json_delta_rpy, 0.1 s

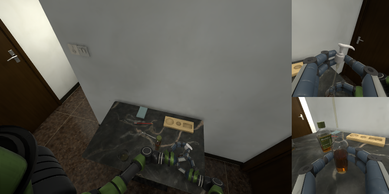R 463 -131 99, 75 63 -20, 64 -77 0, 32, tips 0 -25 145, 12 25 146, -12 25 147. L 465 -125 268, 67 -74 1, -74 -66 13, 14, tips 0 15 144, 12 -18 146, -12 -14 146. Base. Camera 110 21 1024, 66 19 -72, 27 -96 0

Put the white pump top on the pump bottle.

{"right": {"grip": 0.14}, "left": {"position": {"x": 0.1, "y": -1.6, "z": -2.6}, "grip": 0.00}}
